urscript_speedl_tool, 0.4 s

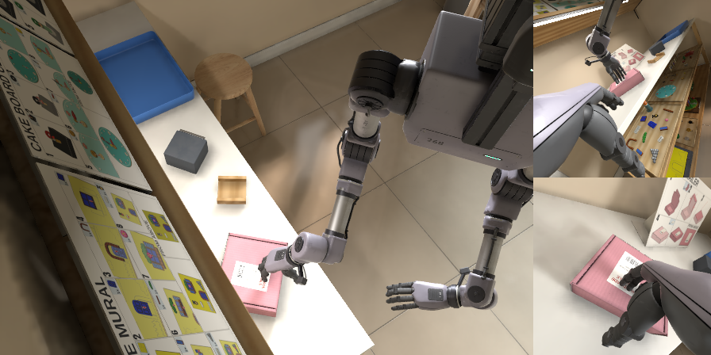R 78 1479 496, 18 97 -13, -96 21 21, 84, tips 15 -3 125, 25 96 125, 5 96 125, -15 97 122, -38 93 108. L 454 1473 444, -36 93 8, 92 37 -12, 96, tips 15 12 123, 26 -104 125, 5 -106 125, -16 -106 122, -40 -102 103. Base. Camera 1566, 2 87 50, 100 -2 0

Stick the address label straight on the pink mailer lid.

speedl(in_tool([0.001, 0.151, -0.024, 0.00, 0.00, 0.00]), a=5) # right
rq_move(30) # right
set_thumb([0.000, 0.000, 0.000]) # right
set_index([0.000, 0.000, 0.000]) # right
set_middle([0.000, 0.004, -0.001]) # right
set_ring([0.000, 0.000, 0.000]) # right
set_little([0.000, 0.000, 0.000]) # right
speedl(in_tool([0.000, 0.000, 0.000, 0.00, 0.00, 0.00]), a=5) # left
rq_move(0) # left
set_thumb([0.000, 0.000, 0.000]) # left
set_index([0.000, 0.000, 0.000]) # left
set_middle([0.000, 0.000, 0.000]) # left
set_ring([0.000, 0.000, 0.000]) # left
set_little([0.000, 0.000, 0.000]) # left
set_base([0.000, 0.000, 0.000])
